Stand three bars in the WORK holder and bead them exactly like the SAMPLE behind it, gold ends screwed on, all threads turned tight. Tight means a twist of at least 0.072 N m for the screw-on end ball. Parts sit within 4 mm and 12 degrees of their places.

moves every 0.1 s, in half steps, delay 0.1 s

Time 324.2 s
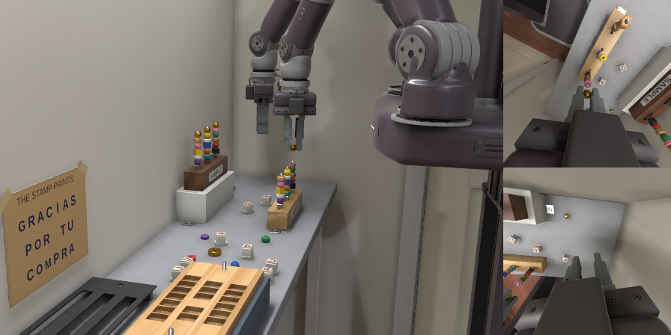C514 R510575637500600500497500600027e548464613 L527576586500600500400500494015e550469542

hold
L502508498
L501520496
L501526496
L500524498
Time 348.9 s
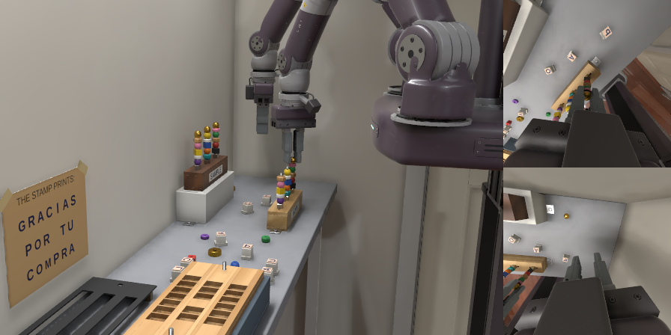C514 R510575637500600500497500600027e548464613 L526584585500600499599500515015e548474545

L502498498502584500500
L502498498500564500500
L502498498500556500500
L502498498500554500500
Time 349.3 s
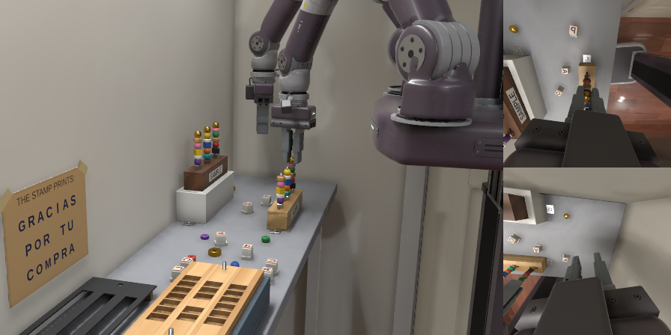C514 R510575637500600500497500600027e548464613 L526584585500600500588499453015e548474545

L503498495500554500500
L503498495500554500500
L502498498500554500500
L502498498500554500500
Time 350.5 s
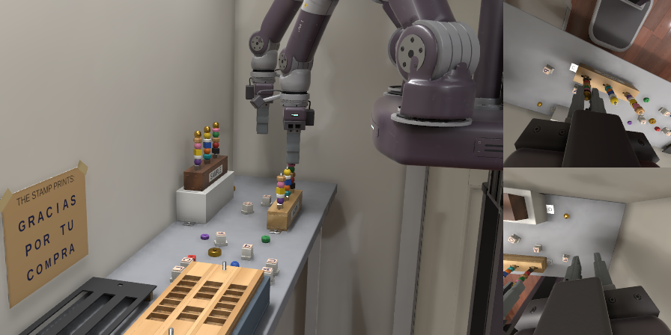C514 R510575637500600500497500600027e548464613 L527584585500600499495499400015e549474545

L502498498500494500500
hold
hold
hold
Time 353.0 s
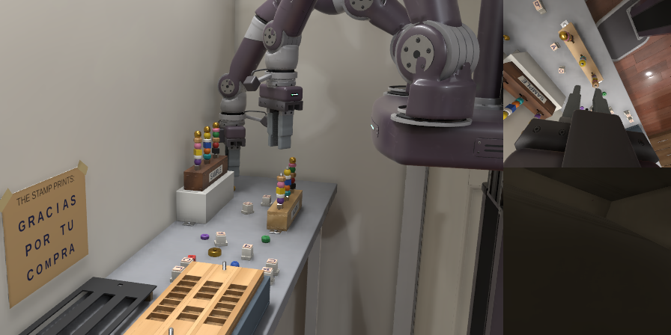C514 R491601624500600500477500597027e529487609 L517570559500600500558500419026e547459526

L482496452498464502500
L484498450498462502500
L484500450500462500500
L484502450500464500500
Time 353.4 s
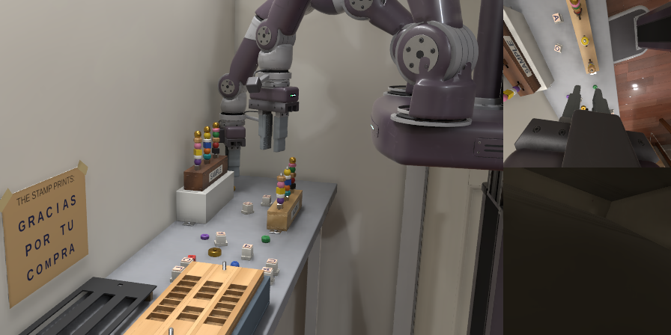C514 R491601624500600500477500597027e529487609 L513569548500600500579500439026e545457521

L482502450498464500500
L482502452498464500500
L482504452500464500500
L484506452500464500500
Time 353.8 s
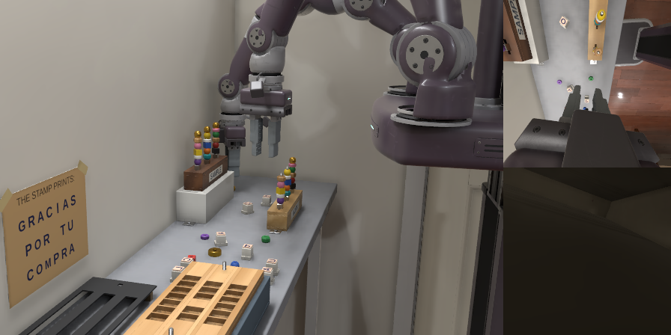C514 R491601624500600500477500597027e529487609 L509570538500600500593500463026e543456516

L485510454498468502500
L486512462498472502500
L492510473500480500500
L498508484500488500500
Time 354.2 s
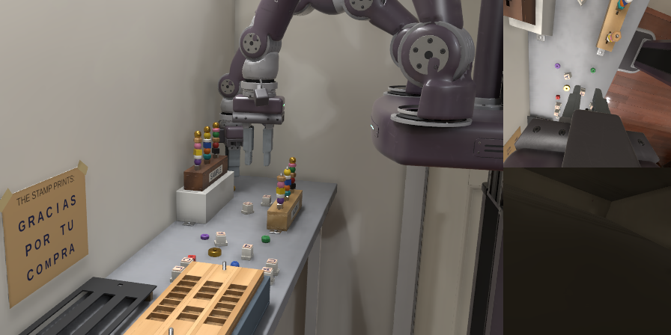C514 R491601624500600500477500597027e529487609 L506573529500600500599500486026e540457511

L499508492
L499506496
L502502498
hold
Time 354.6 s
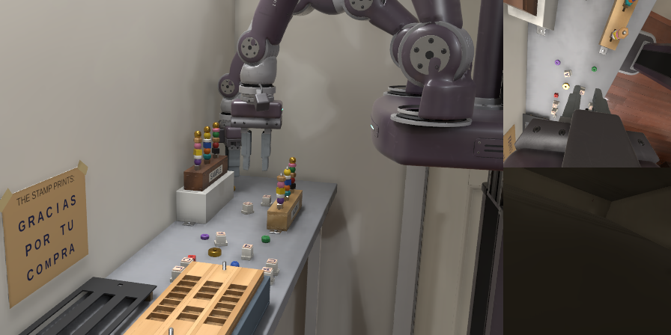C514 R491601624500600500477500597027e529487609 L505574527500600500599500489026e538458511

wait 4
L502500500
hold
L502498500
hold
hold
R502506500
R502518500
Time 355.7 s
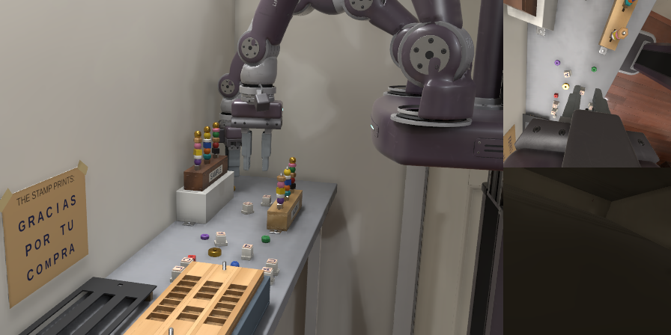C514 R491601624500600500477500597027e529487609 L505575528500600500599500489026e538458511

R502530500
R502536500
R502532500
R502522500
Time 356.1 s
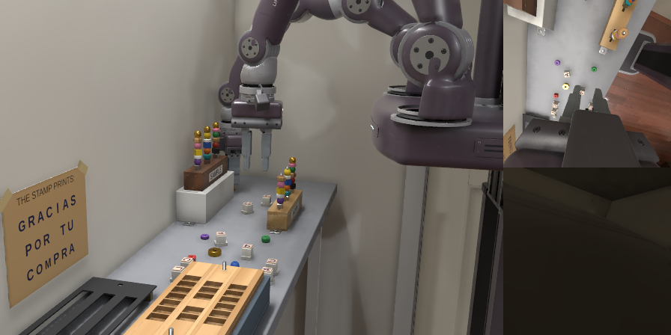C514 R491607624500600500477500597027e527493610 L505575528500600500599500489026e538458511

R502514500
R502508498
hold
hold
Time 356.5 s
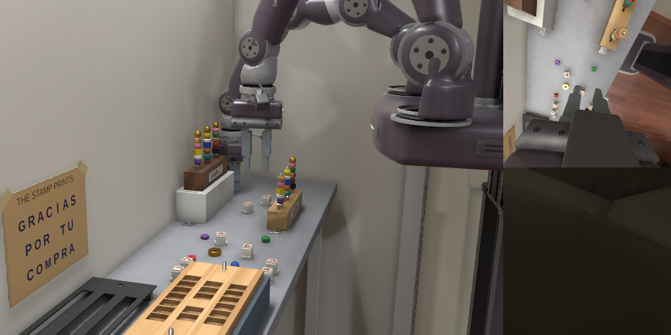C514 R491612624500600500477500597027e526496610 L505575528500600500599500489026e538458511

R502498500500500500484
hold
hold
hold
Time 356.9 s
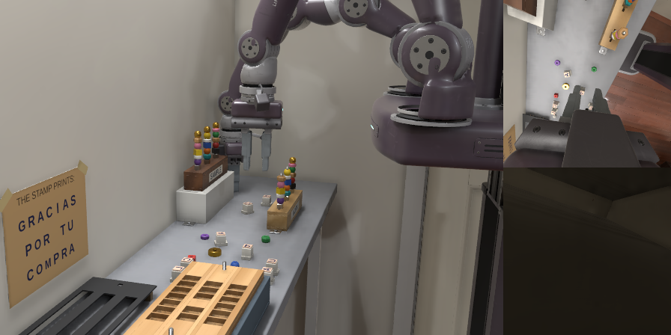C514 R491612624500600500477500597015e526496610 L505575528500600500599500489026e538458511

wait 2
R502476498 L498496484500494500500
R503452495500496502500 L495492470500488500500
R508426487500484500500 L496492464500488500500
R514406476500468500500 L497496466500488500500
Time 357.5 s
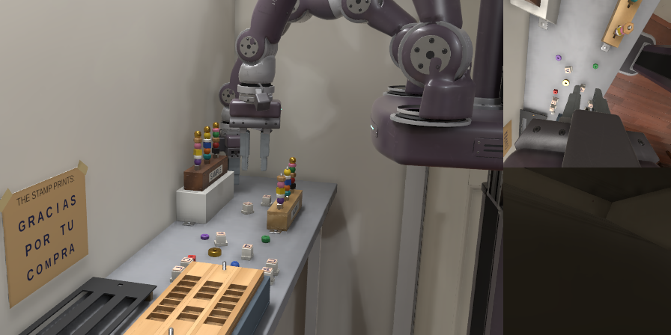C514 R491605624499600500474500597015e528492609 L504574524500600500600500495026e538457509

R522406462500448500500 L496500474500490500500
R529418453500434498500 L498502484
R531434449500428498500 L499504492
R532446446500424498500 L501504496
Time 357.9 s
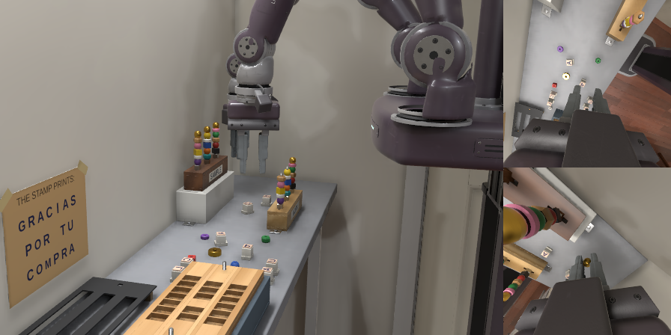C514 R496586615499600501438499578015e535474603 L503574519500600500600500500026e537457506

R532456444500424498500 L502502498500498502500
R534464444500424498500
R534470446498424498500 L502498500500500500500
R532474446498424498500
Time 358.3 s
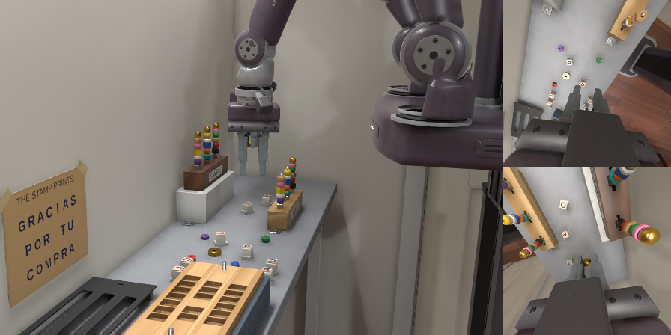C514 R503577603499600501405499532015e541464595 L503575519500600500600500501026e537457506

R532478446498424500500 L500498500
R532482446500422500500
R532486446500422498500
R532488446498424498500
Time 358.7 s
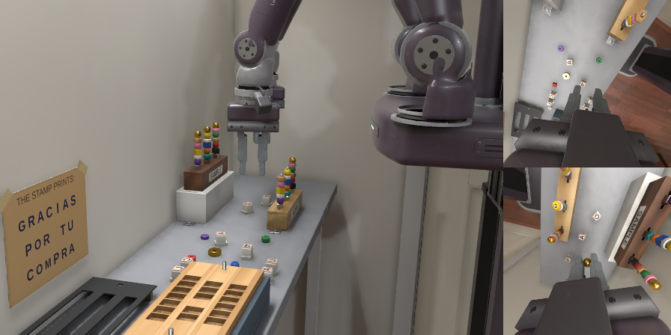C514 R510572590500600500406500467015e548457587 L503575519500600500600500501026e537457506

R532490446498424500500
R534494444498424500500
R534498446500424498500
R532502448500426500500
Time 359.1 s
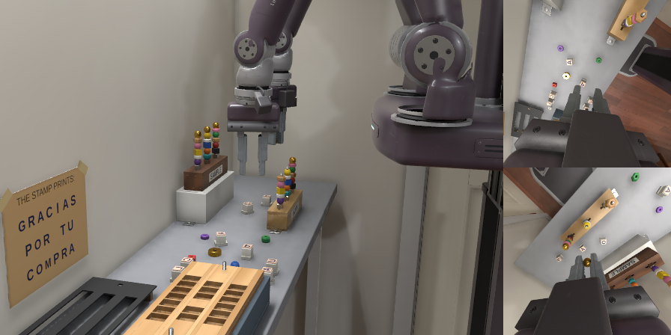C514 R516571580500600500433500426015e552454582 L503575519500600500600500501026e537457506

R527506455498438500500
R521508464498452498500
R515508477498468498500
R508508489500482500500
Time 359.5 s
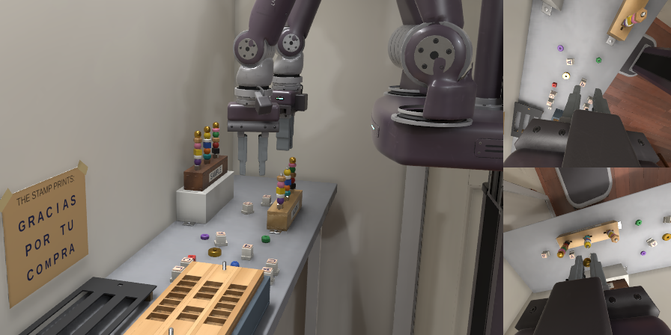C514 R522573571500600500472500404015e554454576 L503575519500600500600500501026e537457506

R505508495500492500500
R504508497500496500500
R502506500
R502506500
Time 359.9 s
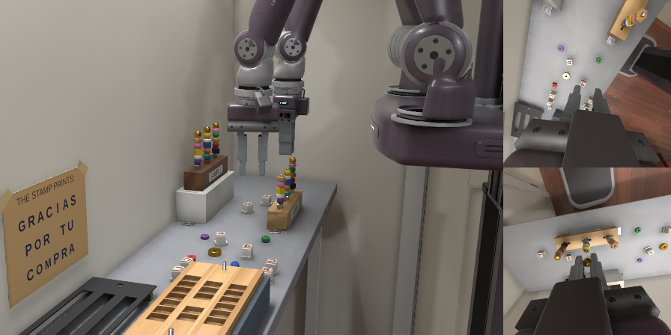C514 R522575570501600500476500403015e553455576 L503575519500600500600500501026e537457506

hold
R502500500
R502500500
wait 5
R502498502
R503498504
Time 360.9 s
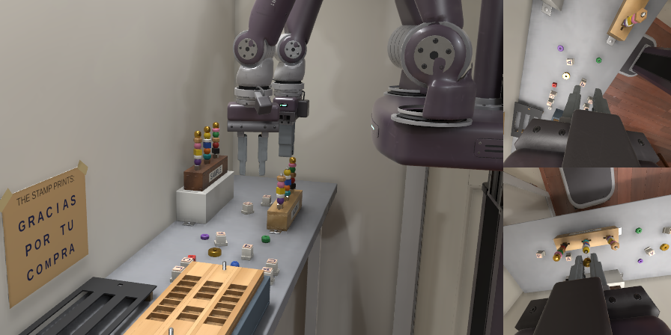C514 R522576570500600500476500403015e552456575 L503575519500600500600500501026e537457506

hold
R502500500
hold
R502500500
R506508499
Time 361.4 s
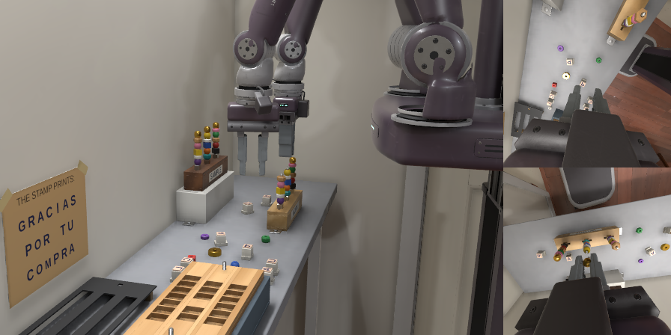C514 R522576570500600500476500403015e552456576 L503575519500600500600500501026e537457506

R508520501
R506526501
R504524499
R502518500
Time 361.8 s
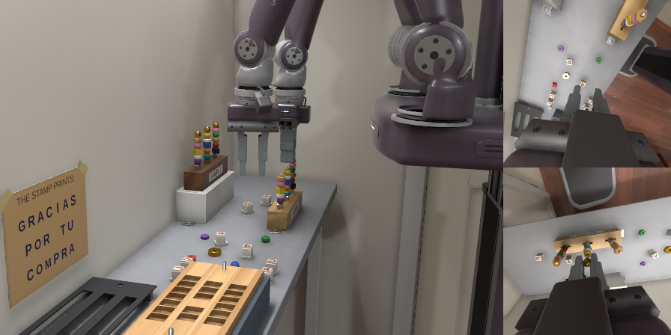C514 R523580571501600500476500403015e550458575 L503575519500600500600500501026e537457506

R502510500
R502504500
hold
hold
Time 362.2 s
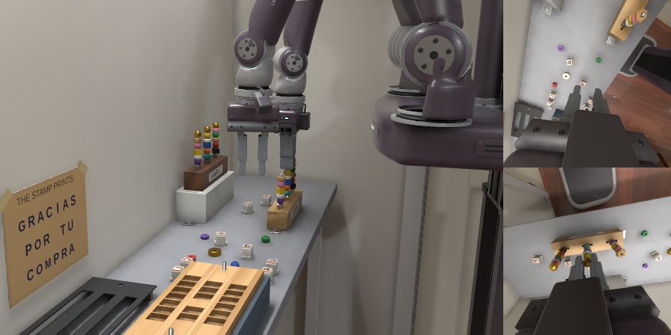C514 R523583570500600500476500403015e548460575 L503575519500600500600500501026e537457506

hold
R502500500500550500500
R502500500500600502500
R502500500500616502500
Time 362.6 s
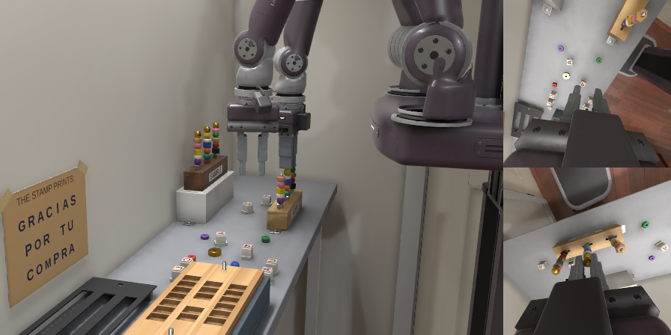C514 R523583570500600500452500412015e548460575 L503575519500600500600500501026e537458506

R504500501500616500500
R502500502500618500500
R502500500502618500500
R502500500502616500500
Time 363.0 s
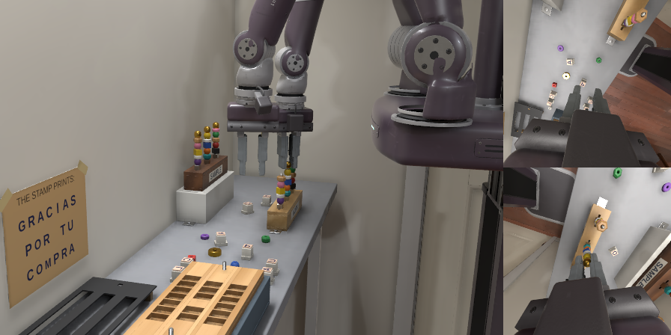C514 R523583571500600500402500482015e548460575 L503575519500600500600500501026e537457506

R502500500500616500500
R502500500500616500500
R502500500502616500500
R504500499502616500500
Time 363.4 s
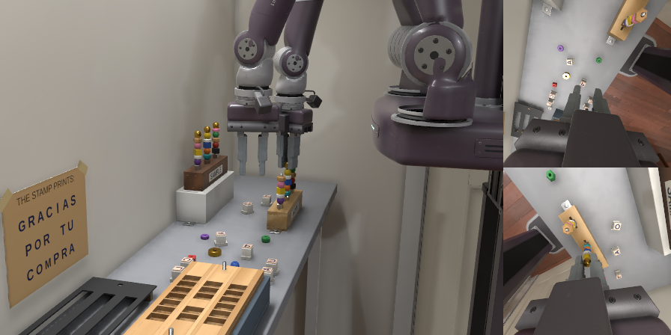C514 R523583570500600500424500565015e548461575 L503575519500600500600500501026e537457506

R504498499500616502500
R502498500500616502500
R502500500500616500500
R502500502500616500500
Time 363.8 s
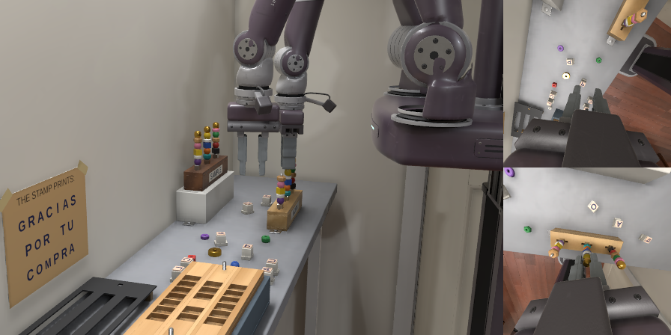C514 R523583570500600500503500600015e548461574 L503575519500600500600500501026e537457506

R502500502502616500500
R502498500502618500500
R502498500500616500500
R502498500500616502500
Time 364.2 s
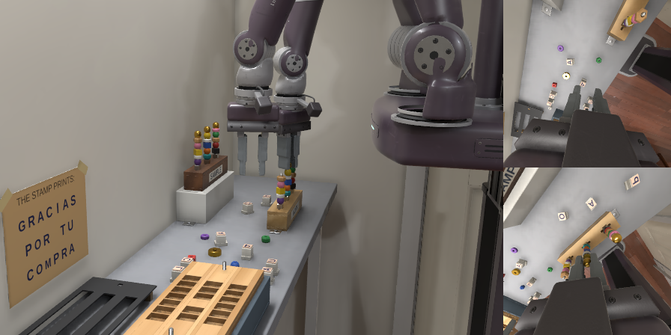C514 R523583570501600500580499560015e548461574 L503575519500600500600500501026e537457506

R502500500502616502500
R502500500502616500500
R502498500500616500500
R500498500500616500500
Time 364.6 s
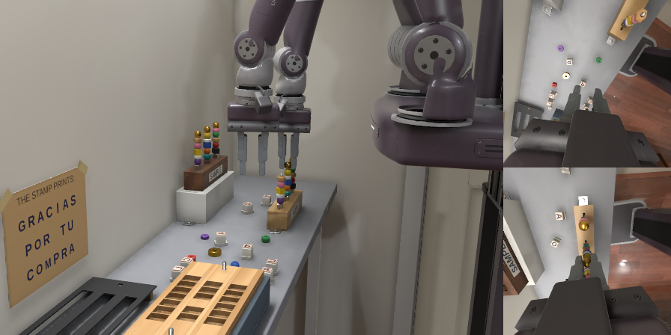C514 R523583570501600500594499466015e548461575 L503575519500600500600500501026e537457506

R500498500502608502500
R502498500502568502500
hold
R502498502500504500500
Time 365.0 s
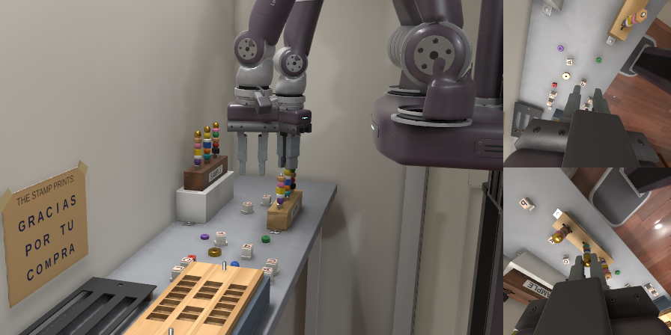C514 R523583570500600500564500423015e548461575 L503575519500600500600500501026e537457506

hold
hold
R502500500500450500510
R502500500498402500507
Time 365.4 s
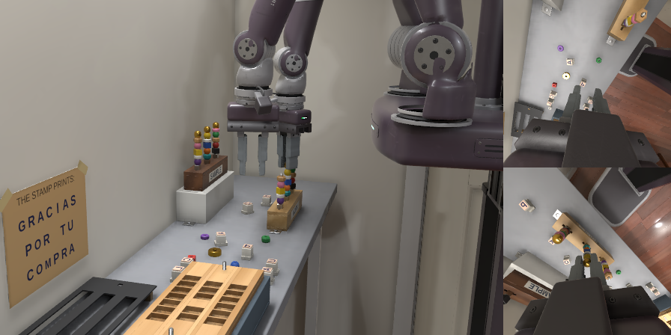C514 R523583570501600500568499427017e548461575 L503575519500600500600500501026e537457506

R502498500498386500500
R502498500498384500500
R502498500498382500500
R500498500498382500500
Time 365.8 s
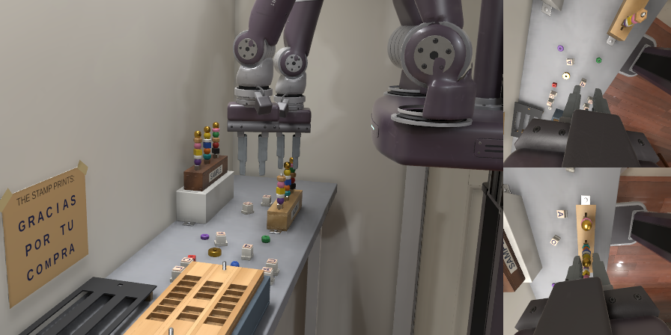C514 R523583570501600499599499516022e548461575 L503575519500600500600500501026e537457506

R500498500500384500500
R502500500500384500500
R502498500498384500500
R502498500498384500500
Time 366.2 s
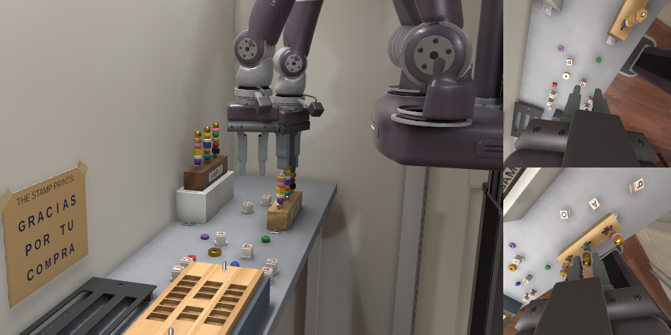C514 R523583570501600500559499581022e548461575 L503575519500600500600500501026e537457506

R502498500498384500500
R502498500500384500500
R500498500500384502500
R502500500498384500500
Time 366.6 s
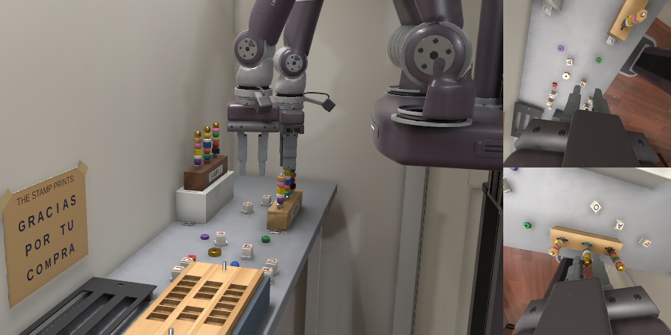C514 R523583570501600500474500597022e548461575 L503575519500600500600500501026e537457506

R502498500500384500500
R502498500500382500500
R502498500500382500500
R502500502500384500500
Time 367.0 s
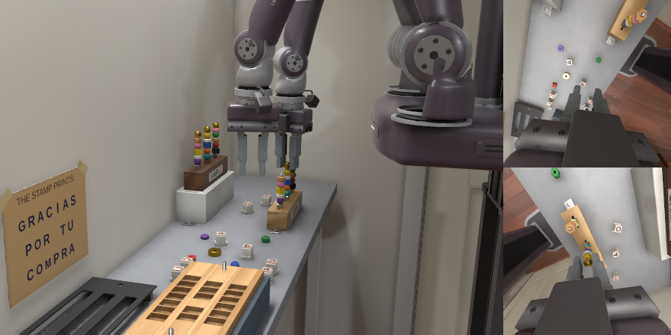C514 R523583570500600500405500530022e548461574 L503575519500600500600500501026e537457506

R502498500498384500500
R502498500498384500500
R502498500500384500500
R502500500500384500500
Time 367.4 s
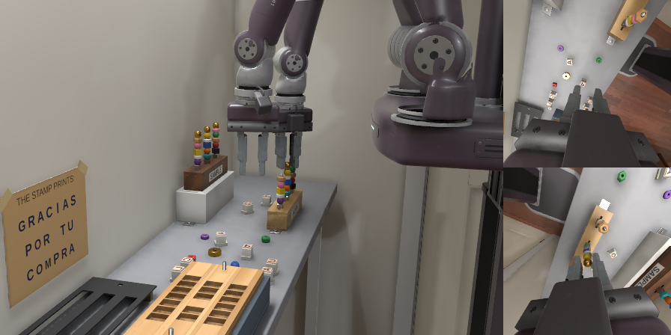C514 R523583570500600500411500454022e548461575 L503575519500600500600500501026e537457506

R502500500500384500500
R502498502500400500489
R502498500500482500500
R502498500500570502500
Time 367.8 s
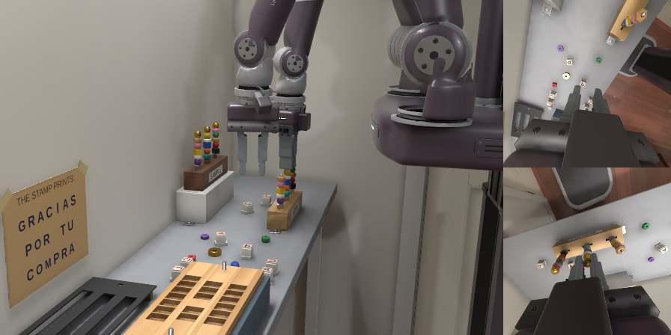C514 R523583570500600500465501406015e548461574 L503575519500600500600500501026e537457506

R502498500500610502500
R502498500500618500500
R502498500500616500500
R502498502500616500500
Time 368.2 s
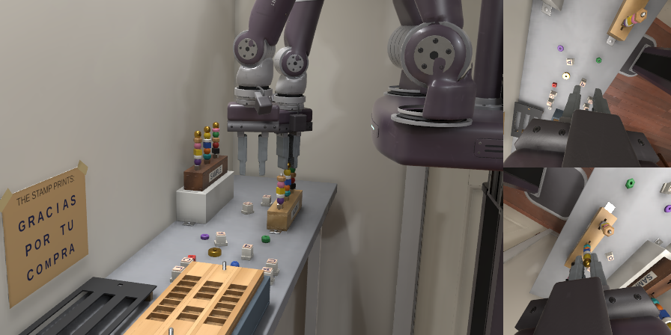C514 R523583570500600500404500471015e548461575 L503575519500600500600500501026e537457506

R502498502500616500500
R502498500500616500500
R502498500502618500500
R502500500502618500500
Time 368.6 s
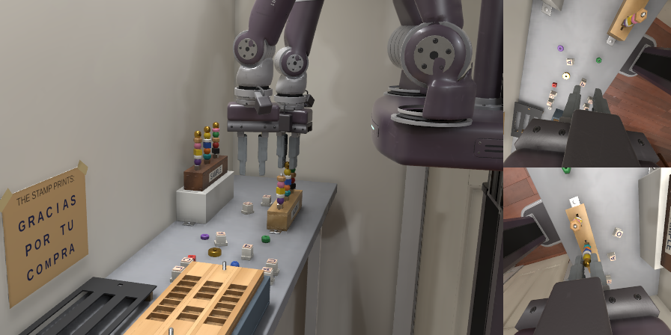C514 R523583570500600500417500556015e548461575 L503575519500600500600500501026e537457506

R502500500500616500500
R502498500500616500500
R502498500500616500500
R502498500500616500500
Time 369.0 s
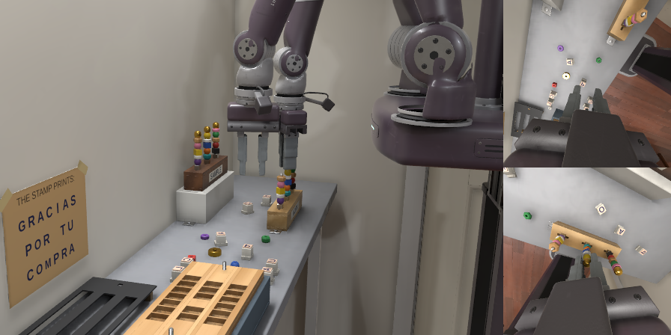C514 R523583570501600500481500598015e548461575 L503575519500600500600500501026e537457506

R502498500500616502500
R502498500500616502500
R502498500500616500500
R502498500500618500500
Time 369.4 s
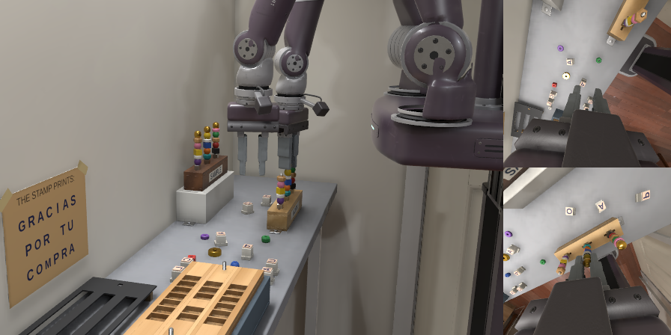C514 R523583570500600500564500577015e548461575 L503575519500600500600500501026e537457506

R502498500502618500500
R502498500502616500500
R502500500500616500500
R502500502500616500500
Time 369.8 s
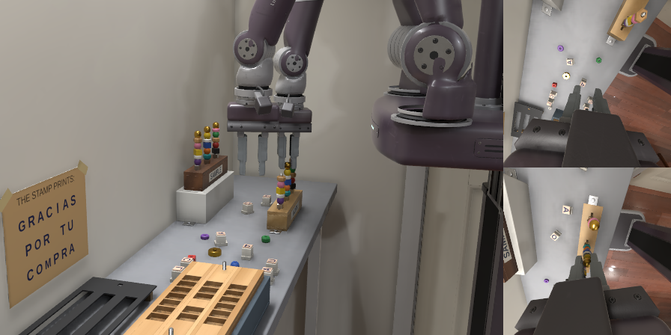C514 R523583570500600500600500498015e548461575 L503575519500600500600500501026e537457506

R502498502500616500500
R502498500500608500500
R502498500502568500500
hold
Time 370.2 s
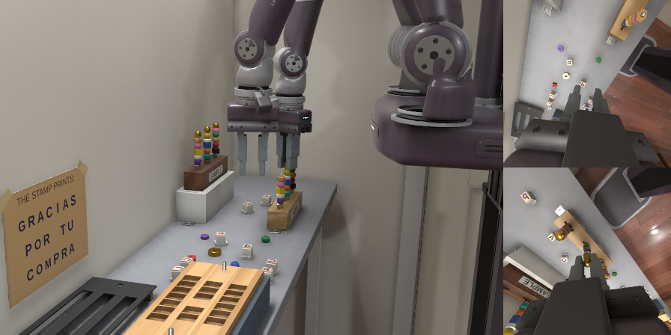C514 R523583570500600499567499426015e548461575 L503575519500600500600500501026e537457506

hold
hold
R502498500498450502510
R502498500498402500507
